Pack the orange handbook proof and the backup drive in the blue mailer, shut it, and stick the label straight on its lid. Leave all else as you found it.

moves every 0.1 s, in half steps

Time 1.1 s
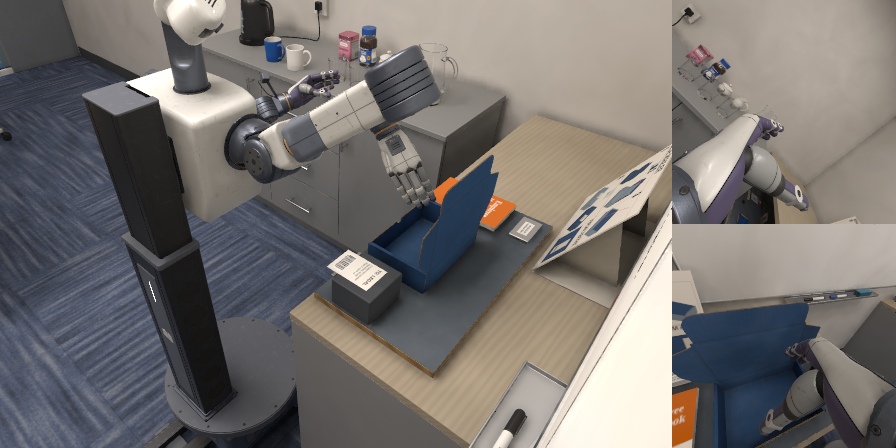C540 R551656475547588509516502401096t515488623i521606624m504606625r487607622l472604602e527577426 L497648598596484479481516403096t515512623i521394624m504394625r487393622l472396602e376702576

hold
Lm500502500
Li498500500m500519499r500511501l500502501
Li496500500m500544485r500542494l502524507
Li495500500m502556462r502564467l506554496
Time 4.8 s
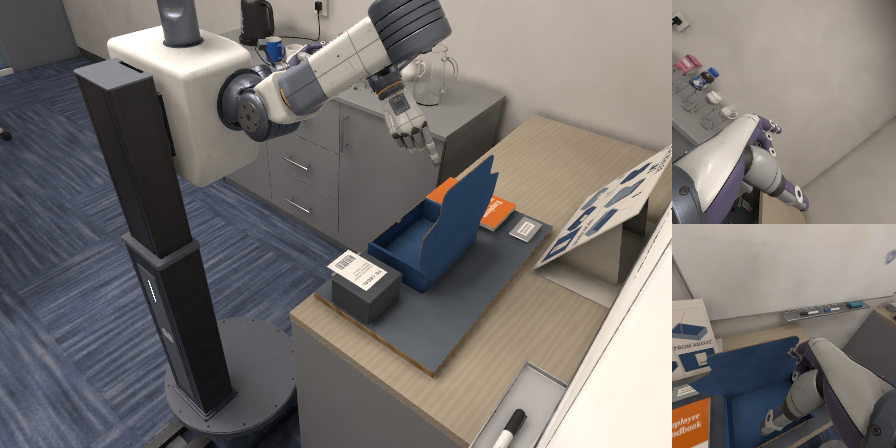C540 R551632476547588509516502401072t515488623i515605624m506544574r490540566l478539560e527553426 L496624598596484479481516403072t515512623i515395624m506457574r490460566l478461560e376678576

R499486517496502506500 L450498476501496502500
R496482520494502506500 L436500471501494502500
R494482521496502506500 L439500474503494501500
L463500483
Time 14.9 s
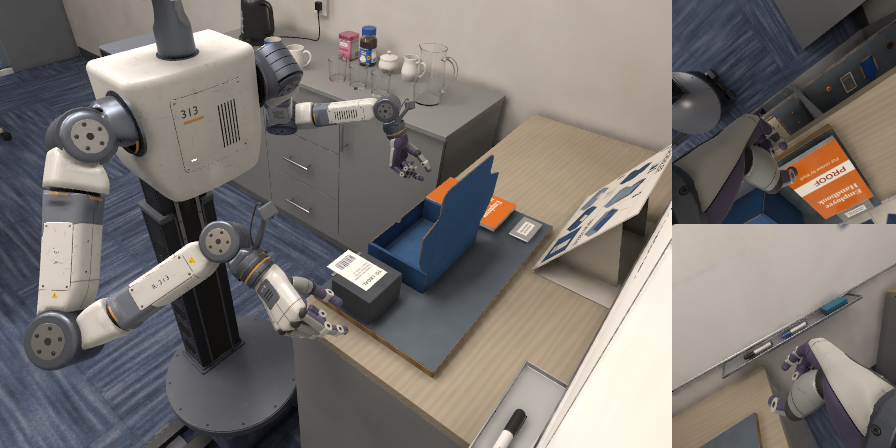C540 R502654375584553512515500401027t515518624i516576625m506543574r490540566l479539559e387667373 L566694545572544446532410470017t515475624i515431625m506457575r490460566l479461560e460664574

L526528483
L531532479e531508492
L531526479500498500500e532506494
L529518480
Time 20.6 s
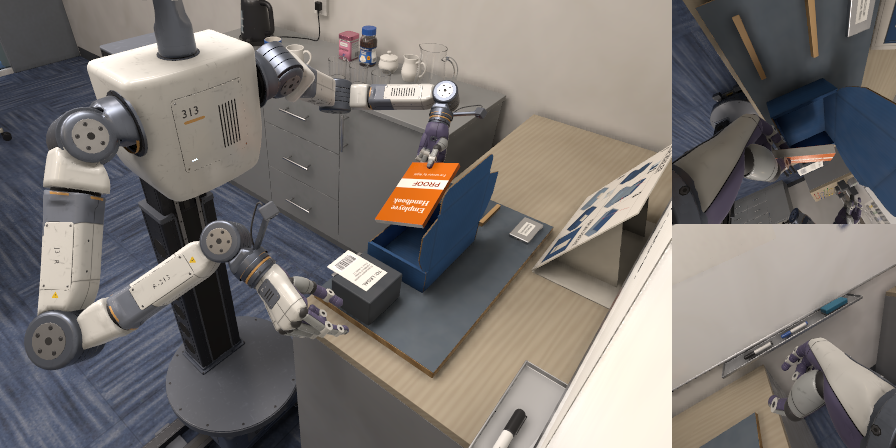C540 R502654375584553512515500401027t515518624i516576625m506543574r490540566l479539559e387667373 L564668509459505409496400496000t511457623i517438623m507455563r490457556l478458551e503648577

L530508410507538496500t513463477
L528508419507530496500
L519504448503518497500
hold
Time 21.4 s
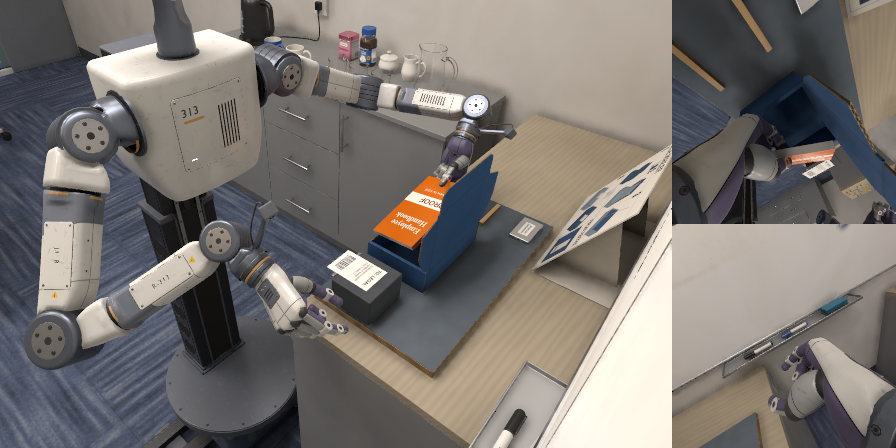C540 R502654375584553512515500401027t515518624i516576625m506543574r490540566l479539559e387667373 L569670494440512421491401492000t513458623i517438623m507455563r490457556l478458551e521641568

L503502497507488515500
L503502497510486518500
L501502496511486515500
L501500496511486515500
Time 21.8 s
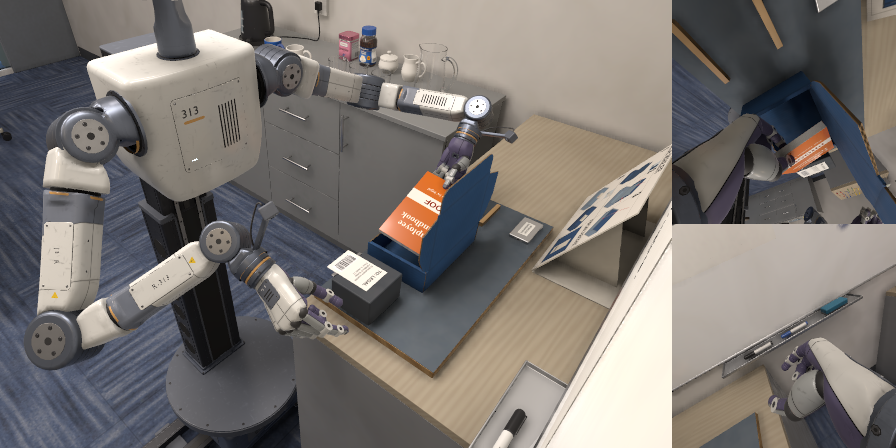C540 R502654375584553512515500401027t515518624i516576625m506543574r490540566l479539559e387667373 L570670493446512417502401485000t520458624i517437623m507455563r490457556l478458551e522640567

L503502495511484515500
L505500496509484516500t500465478i505528488
L503500497509486514500t493471482i506530487
L501502497508492510500t489476486i506532484m500499500
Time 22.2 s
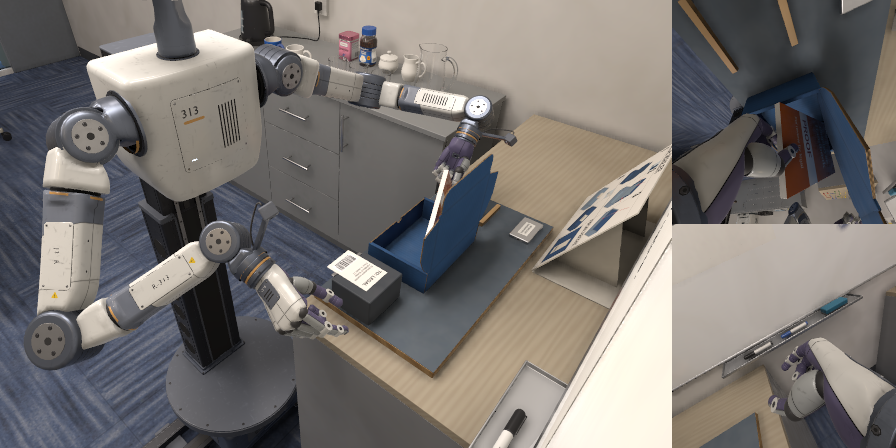C540 R502654375584553512515500401027t515518624i516576625m506543574r490540566l479539559e387667373 L571670492454513412514404478000t533447618i515438624m507456563r490457556l478458551e522639567

hold
hold
hold
L497502499499504492500t488480489i505527488
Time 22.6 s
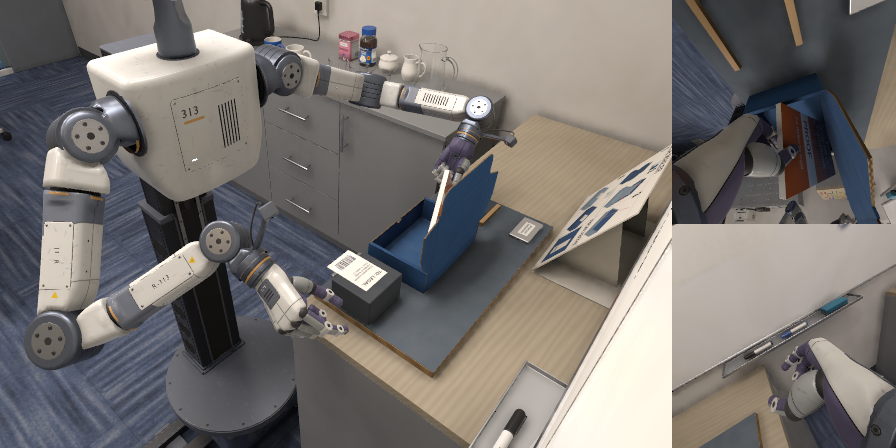C540 R502654375584553512515500401027t515518624i516576625m506543574r490540566l479539559e387667373 L571671492455514412517404477000t533448619i516438624m507455563r490457556l478458551e523639567

L497502499501510483500t487483491i504523490
L497502497501514479500t487486493i504521492
L499500496504514480500t486487494i503519493
L499502496504514480500t486488495i503517494
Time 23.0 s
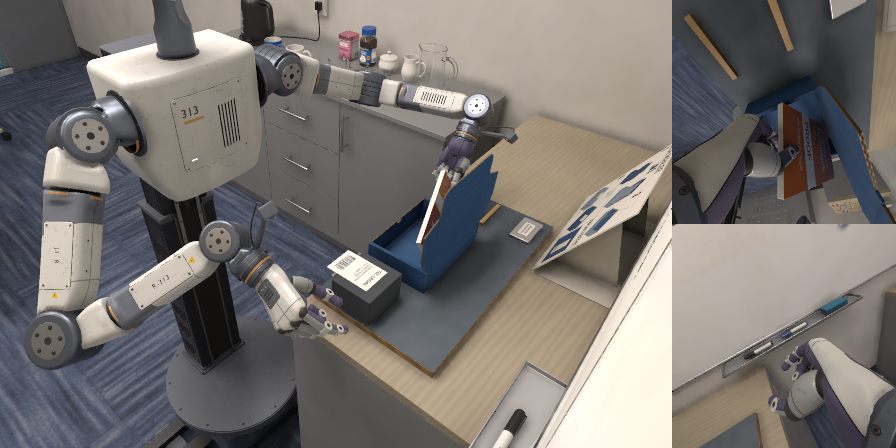C540 R502654375584553512515500401027t515518624i516576625m506543574r490540566l479539559e387667373 L570671492450521416502403475000t532449620i515438624m507455563r490457556l478458551e523638568

L499502496501514479500t486489495i503517494
L497502497501514479500t487489495i503517494
L497500499501512479500i503516495
L497500499502512480500
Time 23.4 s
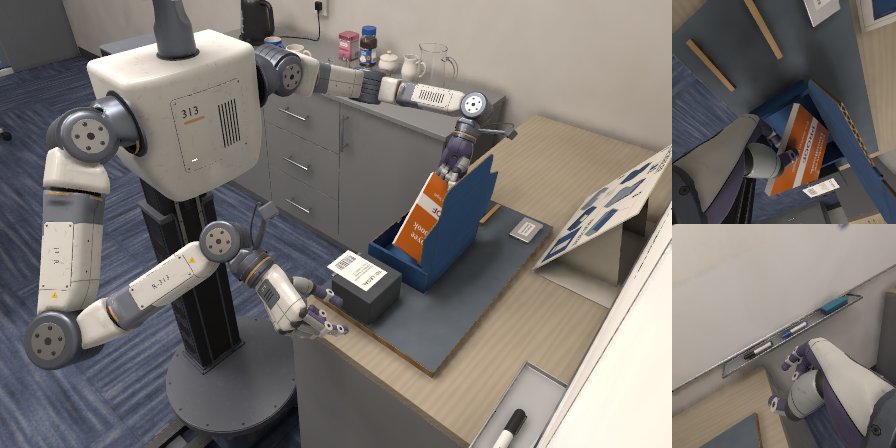C540 R502654375584553512515500401027t515518624i516576625m506543574r490540566l479539559e387667373 L569672492445530422485404474000t528454622i515437624m507455563r490457556l478458551e522636569

L497500499502512480500t492485493i503515495
L499498498502508487500t494484493
hold
Lt496482492i502515495
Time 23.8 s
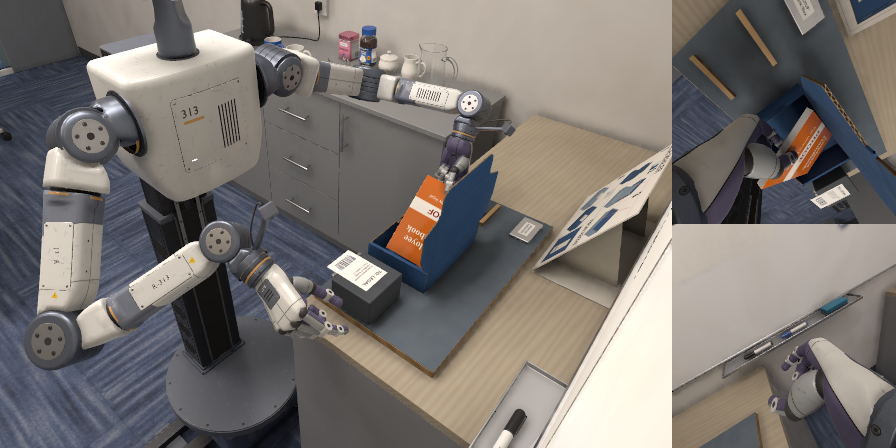C540 R502654375584553512515500401027t515518624i516576625m506543574r490540566l479539559e387667373 L569672491444536426475407474000t526455623i515436624m507455563r490457556l478458551e522635570

hold
hold
L500502500496502495500t497486494i502513497
L502504499494506489500t497488495i502511497
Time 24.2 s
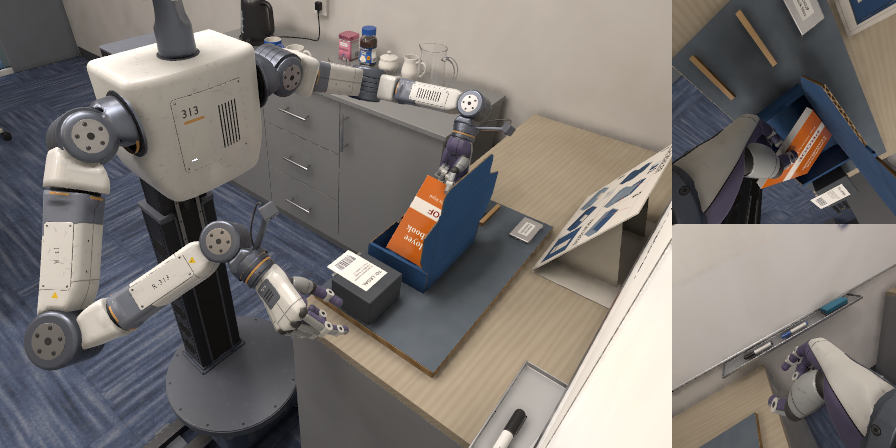C540 R502654375584553512515500401027t515518624i516576625m506543574r490540566l479539559e387667373 L569672492444536426474407475000t526454623i515435625m507455563r490457556l478458551e522636570

L502504499493508485500t497489495i501510498
L501502497493508485500t497489496i501509498
L499504498494506487500t497490496i501508498
L501506497496506489500t497490496
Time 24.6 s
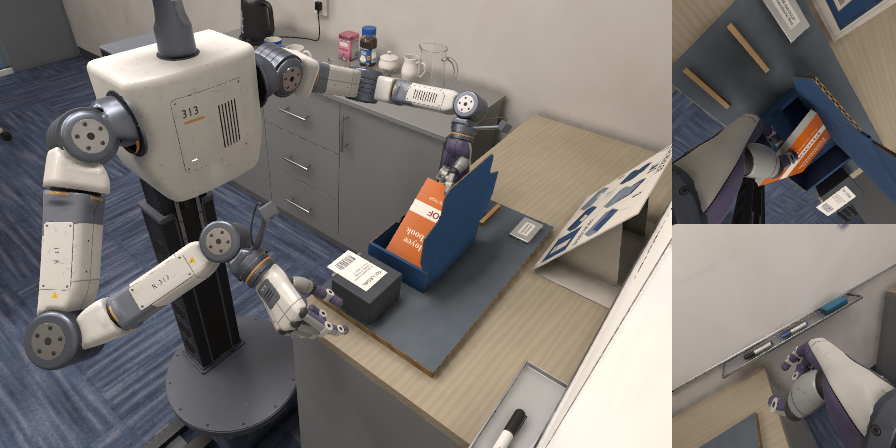C540 R502654375584553512515500401027t515518624i516576625m506543574r490540566l479539559e387667373 L569673491443539427463409480000t525455623i515434625m507455563r490457556l478458551e520637571

L501510496t497490496
L499510496501500496500
L499514496502498499500
L499514496504496501500t498491496i501509498
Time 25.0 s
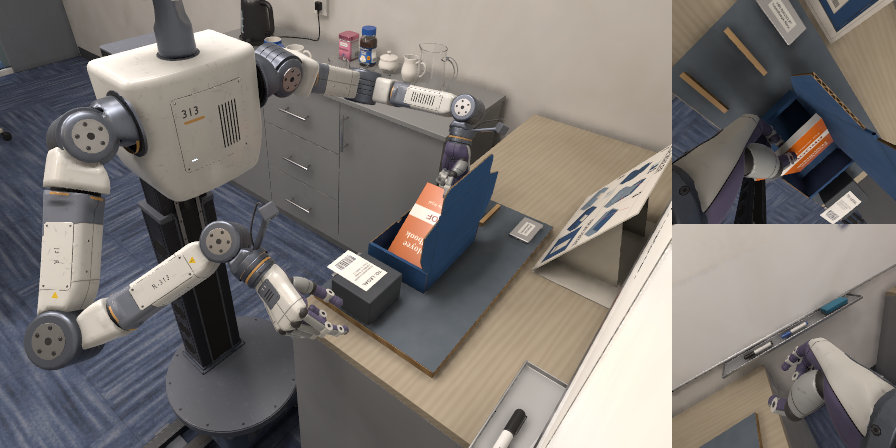C540 R502654375584553512515500401027t515518624i516576625m506543574r490540566l479539559e387667373 L569676491444541428460411480000t523455623i515433625m507455563r490457556l478458551e519638571

L499514496504496501500
L499514496504498501500
hold
L499504498
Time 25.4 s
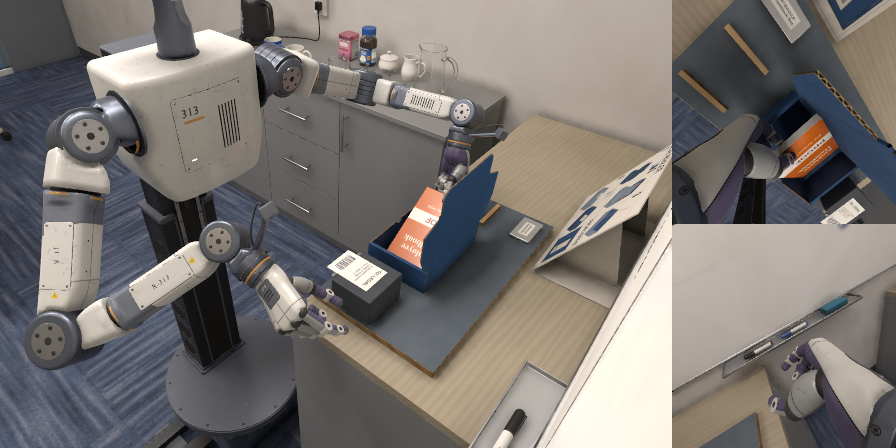C540 R502654375584553512515500401027t515518624i516576625m506543574r490540566l479539559e387667373 L569678490445543428460411477000t523455623i515433625m507455563r490457556l478458551e520638571

hold
hold
hold
L496508493506498498500
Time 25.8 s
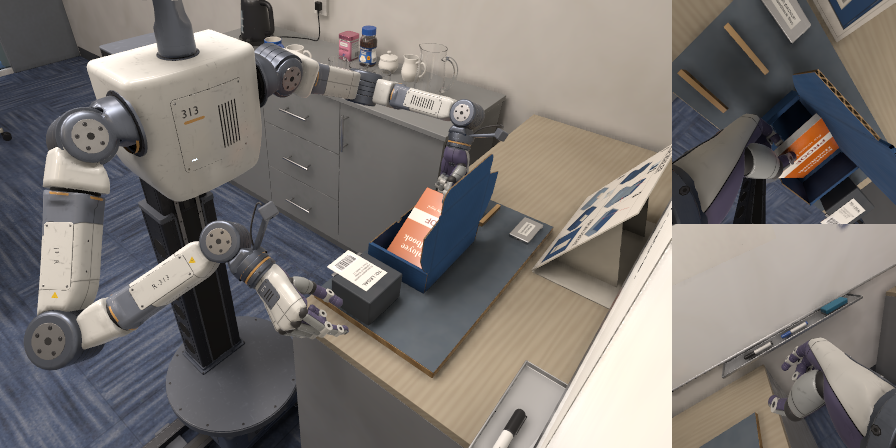C540 R502654375584553512515500401027t515518624i516576625m506543574r490540566l479539559e387667373 L569679490445543428460411477000t523455623i515433625m507455563r490457556l478458551e520638571

L491518486513496496500
L491524486519494494500
L494524489522492491500
L499524496529492486500
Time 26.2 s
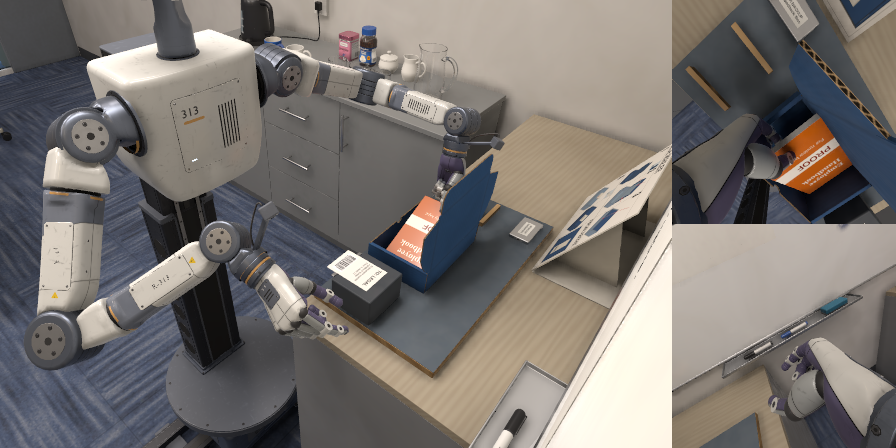C540 R502654375584553512515500401027t515518624i516576625m506543574r490540566l479539559e387667373 L568684488451556433457418463000t522453622i515432626m507455563r490457556l478458551e521637570

L500524500534492483500
L503514501523494486500t499495498
hold
hold
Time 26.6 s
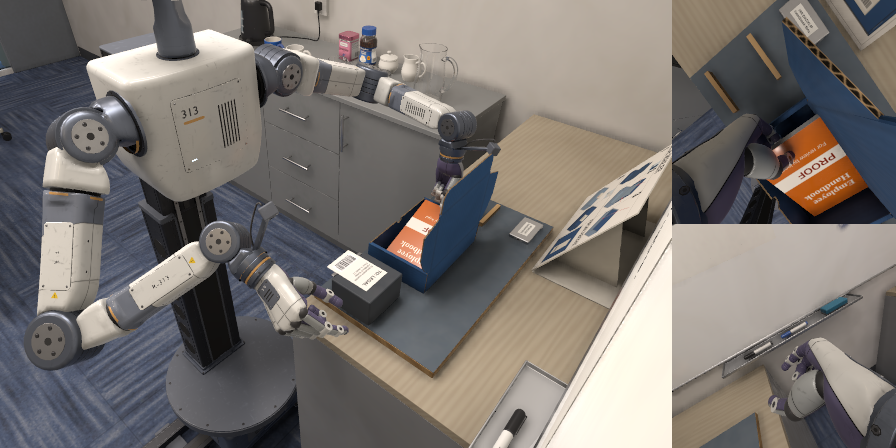C540 R502654375584553512515500401027t515518624i516576625m506543574r490540566l479539559e387667373 L569687488458567440453427451000t522453622i514431626m507455563r490457556l478458551e523635569

L498500501502500499500
hold
L500500500
L500500500502500499500
L499500498
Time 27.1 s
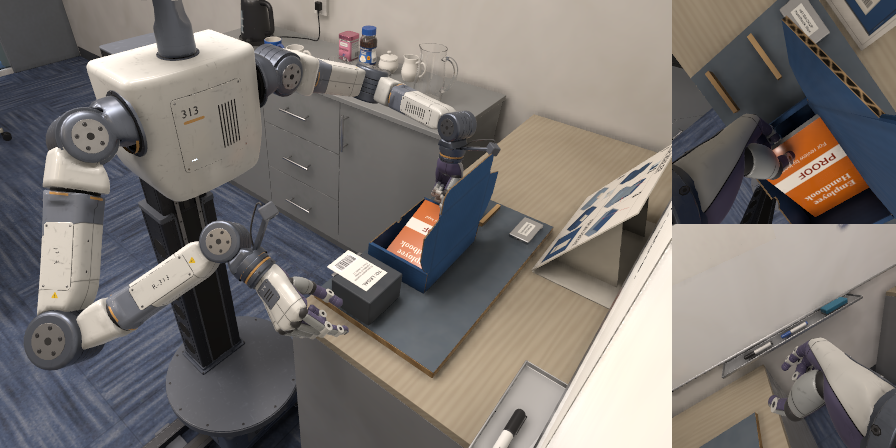C540 R502654375584553512515500401027t515518624i516576625m506543574r490540566l479539559e387667373 L569687488458568440453427451000t522453622i514431626m507455563r490457556l478458551e523635569

Lt500497499i501506499
L499498498t500501500i500501500
L503496501t500502500i500498500
L506494506t500504500i500497500
L511492515
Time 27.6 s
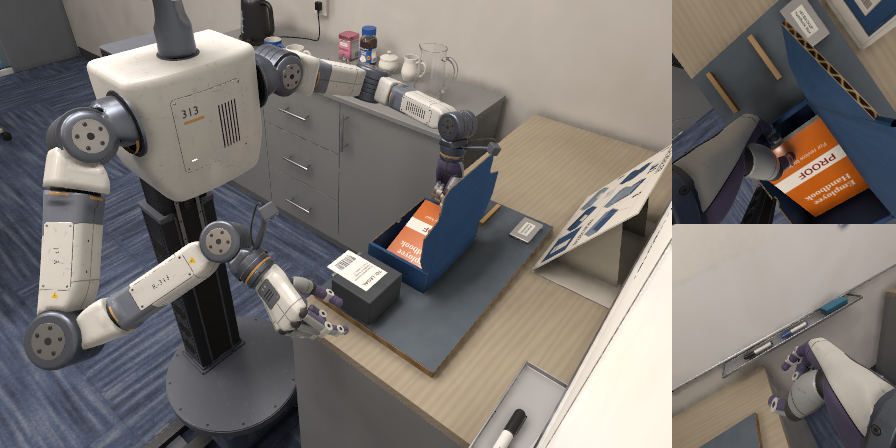C540 R502654375584553512515500401027t515518624i516576625m506543574r490540566l479539559e387667373 L569687489458568440453427451000t522455622i514428626m507455563r490457556l478458551e523634569

L518492522
L521484525t498520502i501491499m500501504r500502502l500501501
L521472525t496533502i501477498m500501506r500502506l501502505
L523460526500504500500t495535502i501471498r500500505l500501503
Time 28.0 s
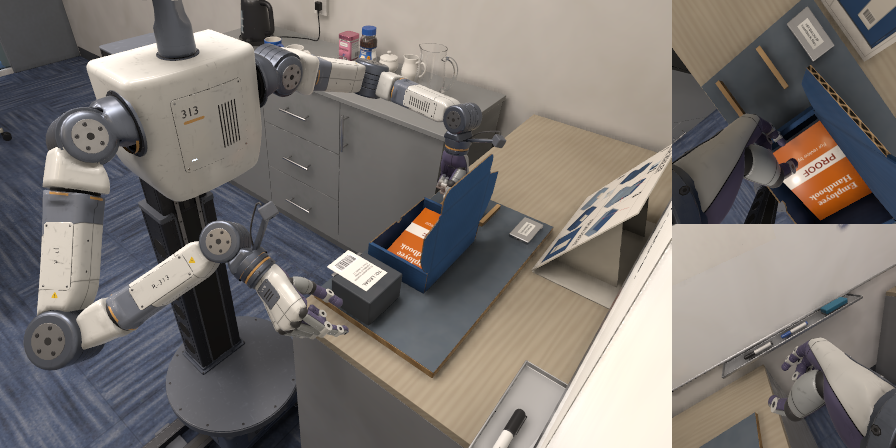C540 R502654375584553512515500401027t515518624i516576625m506543574r490540566l479539559e387667373 L572684493458568440452427450011t521465623i515423626m507455565r490458557l478458551e523631571

L526456529501508496500t496524500i501482499m500500506r500501504l501502505
L536464541500520487500t497512500m500500505r500500502l500500503
L551480553501536477500i500507501m500501505r500500502
L561496558501546470500t499502500i499509501r500500502l500500502
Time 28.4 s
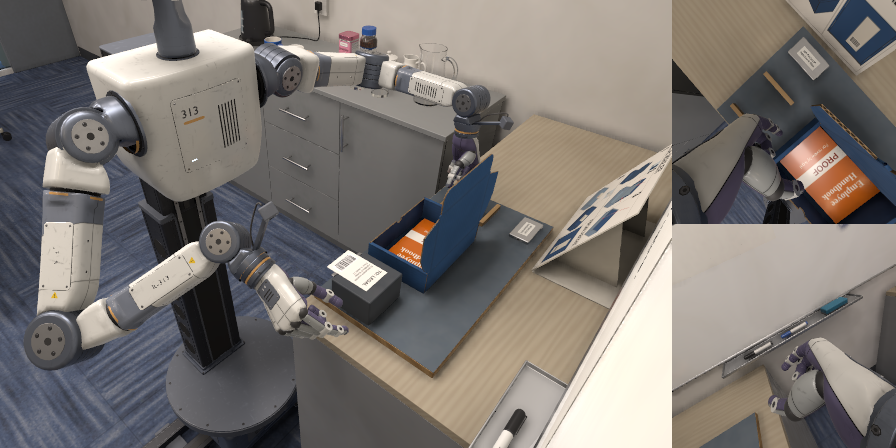C540 R502654375584553512515500401027t515518624i516576625m506543574r490540566l479539559e387667373 L580676502456572447440432458052t515496625i516402625m507456573r490459562l478460557e524626573

L565502557501550466500r500500502
L566504548501552466500r500500502
L564504536501554466500r500500502l500500501
L563504519501552466500
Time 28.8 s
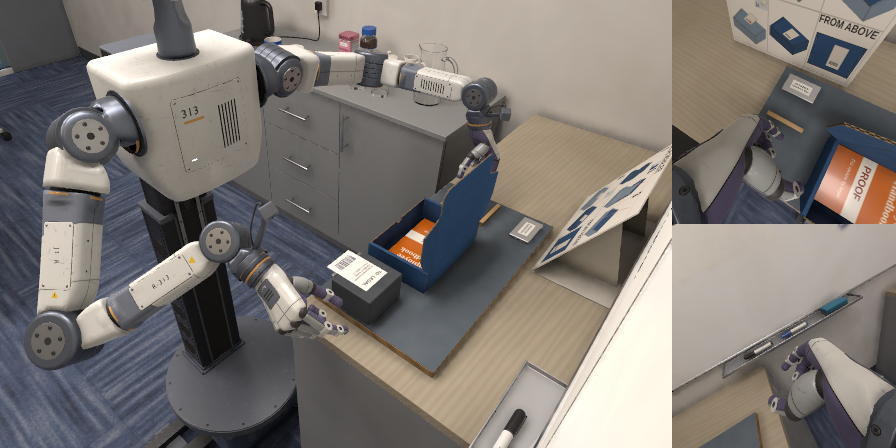C540 R502654375584553512515500401027t515518624i516576625m506543574r490540566l479539559e387667373 L592677512457581461417447481048t515496624i515409625m507457574r490459564l478460558e524625573

L563506507501552464500
L563508498499552465500l501501501
L561508495500552466500
L561512493500552466500
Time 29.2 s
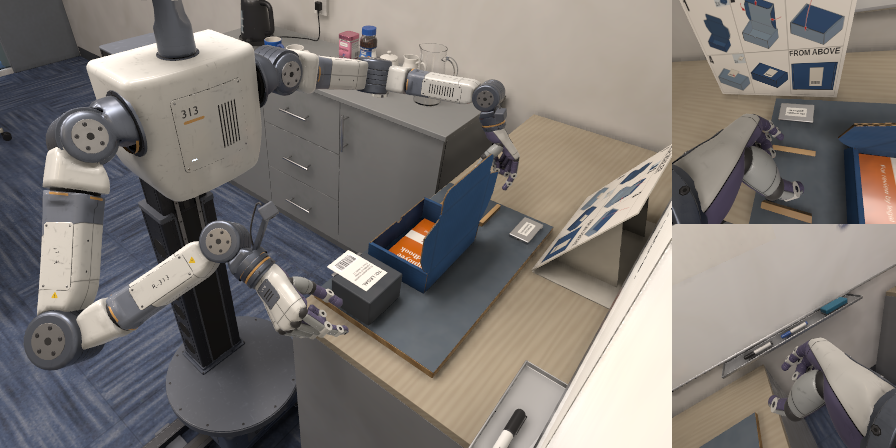C540 R502654375584553512515500401027t515518624i516576625m506543574r490540566l479539559e387667373 L607679514467592477406471519048t515496624i515409625m507457574r490459566l479461560e527630568

L561514486500550466500
L560524476501548470500
L559536462501544472500
L559550447500538475500
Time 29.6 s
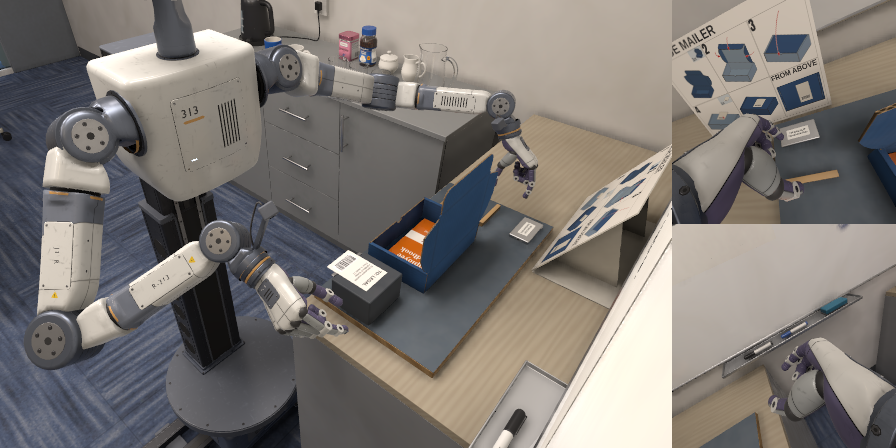C540 R502654375584553512515500401027t515518624i516576625m506543574r490540566l479539559e387667373 L620684509481597486414491550048t515496624i515409625m507457574r490459566l479461560e532638556

L560558434499534477500
L547548443501526483500
L522524470
L504506494
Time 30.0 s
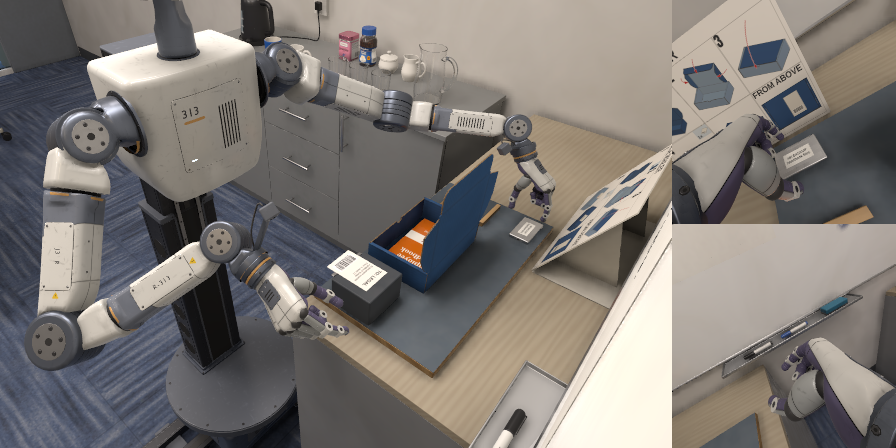C540 R503655375584553512515500401027t515518624i516576625m506543574r490540566l479539559e387667373 L630693498490599488424500565048t515496624i515409625m507457574r490459566l479461560e538642539

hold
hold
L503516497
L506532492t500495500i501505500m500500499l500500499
